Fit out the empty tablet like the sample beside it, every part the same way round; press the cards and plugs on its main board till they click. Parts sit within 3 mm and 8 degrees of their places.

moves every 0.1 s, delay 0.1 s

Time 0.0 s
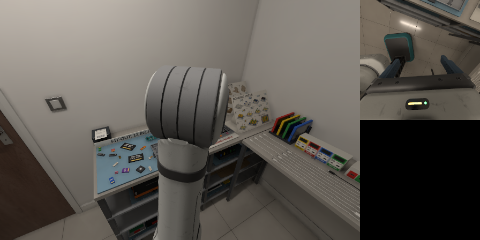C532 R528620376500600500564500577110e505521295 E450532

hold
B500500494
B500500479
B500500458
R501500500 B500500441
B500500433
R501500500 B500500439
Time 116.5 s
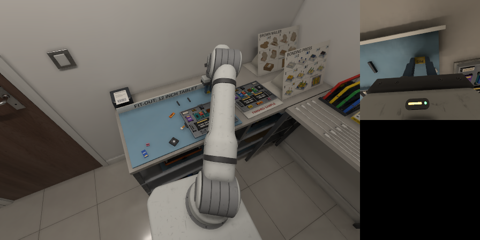C551 R549668447500600500594500535027e539566363 E483552

R494492470
R492496458500499500500
R491499449500499500500
R490499445500498501500
R489500444
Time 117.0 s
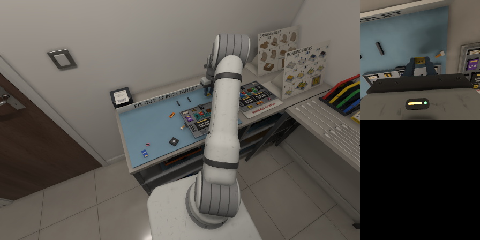C551 R547662433500600500593500536027e538551354 E483552

R490499443499498500500
R490499443499498500500
R490500443499498500500
R489500443
R489500443500498500500
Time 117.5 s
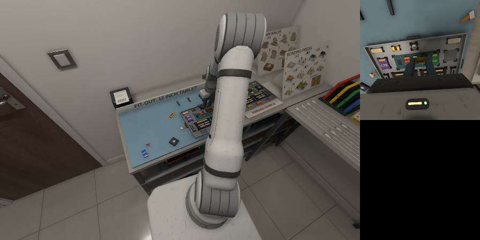C551 R541662403499600500592500539027e535535339 E483552

R489500444
R490502445499498500500
R491505450
R492507456499499500500
R494509468500499500500
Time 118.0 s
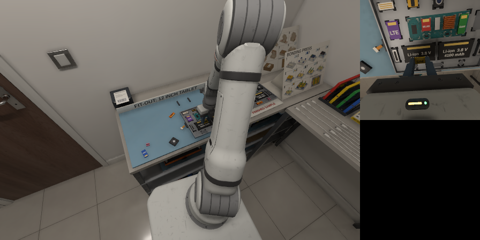C551 R537662375500600500591500541027e532526325 E483552

R496509479
R498506490
hold
R500500500
hold
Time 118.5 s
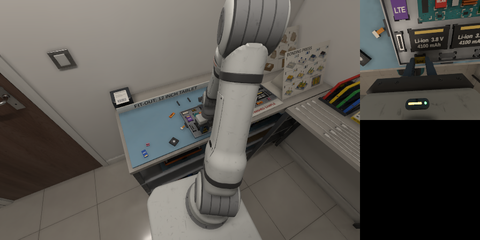C551 R535666365500600500591500542027e532524322 E483552

hold
R501504500
R501508499
R500509500
R500506500
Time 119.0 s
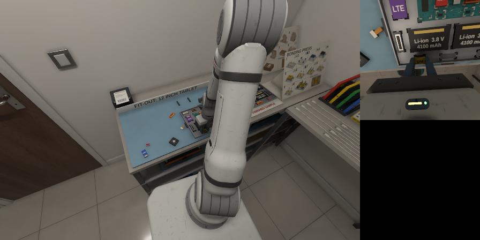C551 R535668365500600500591500542027e532525324 E483552

R500504500
R500503500
R500502500
R500501500
hold
hold
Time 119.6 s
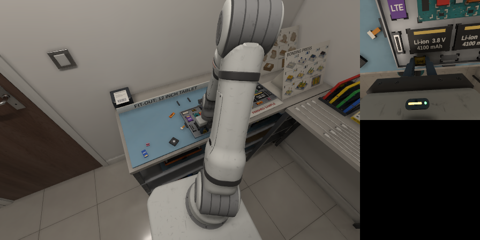C551 R535669365500600500591500542027e532526326 E483552

R500501500500500500510
R500501500500500500505
hold
hold
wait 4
R500491500
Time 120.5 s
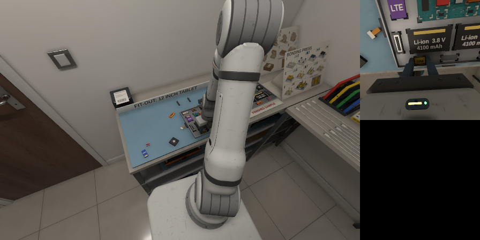C551 R535669365500600500591500542032e532526326 E483552

R499482499500501500512
R493480497500505500500
R485486494500510500516
R473493491500518500500
R463497487500525500500
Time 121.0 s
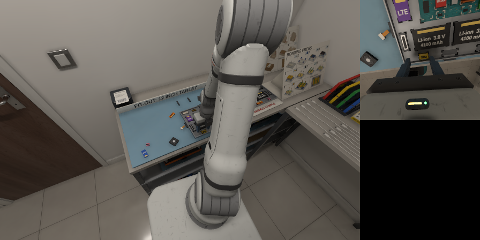C551 R531663364500600500594500534050e530523319 E483552

R455499483500531500500
R452500483500534501500
R451501482500535501500
R451502482500535501500
R455505483500532500500
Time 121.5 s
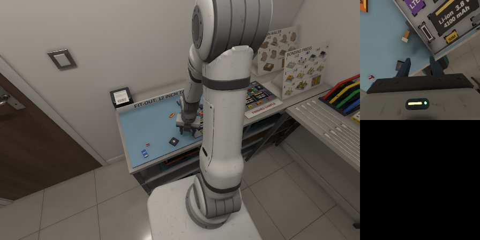C551 R509663355500600500598500480050e520521315 E483552

R461508486500527501500
R471510490500520501500
R481510494500514501500
R491507497
hold
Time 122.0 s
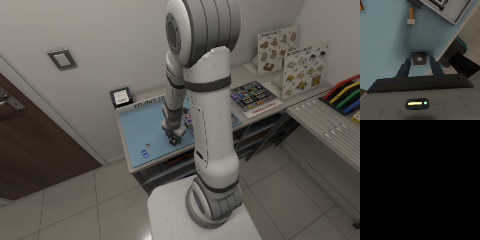C551 R494667350500600500584500445050e510523315 E483552

hold
hold
hold
R500505500
R501509499
R501510500
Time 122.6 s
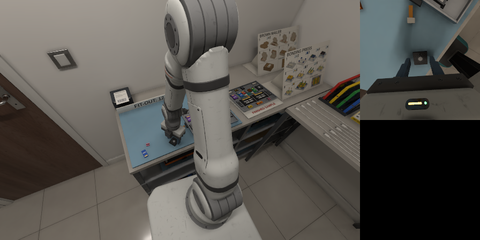C551 R493668350500600500584500445050e509523316 E483552

R500506500
hold
hold
hold
R500500500500500500483
hold
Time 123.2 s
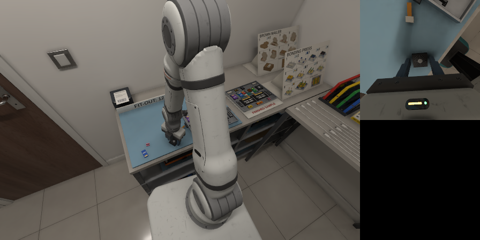C551 R493670349500600500584500445050e508525319 E483552

hold
hold
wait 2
R500499500500500500494
hold
hold
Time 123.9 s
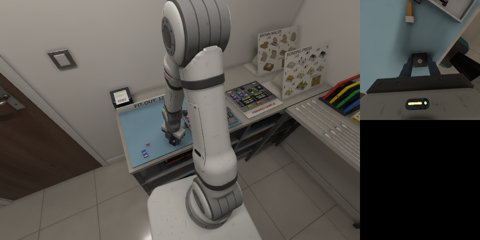C551 R493670349500600500584500445039e508525319 E483552

hold
R500488500
R501477501
R507474505500502500500
R514482511499503500500
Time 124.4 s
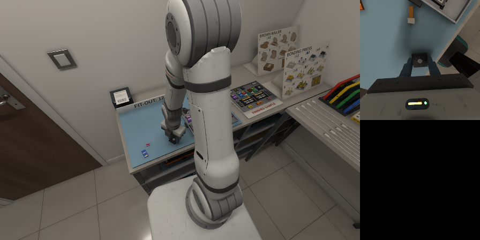C551 R494665350500600500583500445039e510522315 E483552

R524491521499505500500
R533497528500507500500
R540500534500509500500
R544500537500510499500
R545500538500510499500
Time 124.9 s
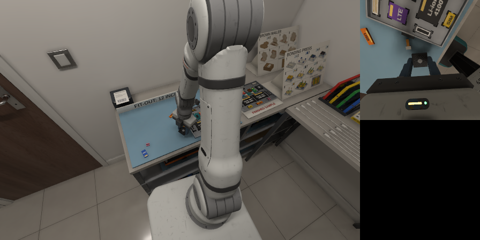C551 R508661362499600499577500436039e518522316 E483552

R545500538501509499500
R545500538501509499500
R545500539500509499500
R545500538500510500500
R545500538500510500500
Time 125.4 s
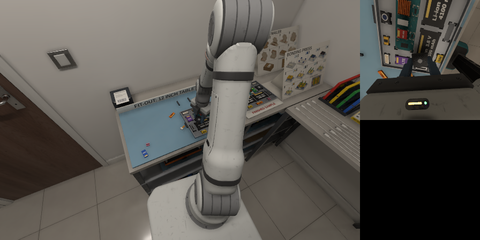C551 R528661380500600499566500425039e528526326 E483552

R544500538501510499500
R544500538501509499500
R544500538501509499500
R544501537500509500500
R540505534500509500500
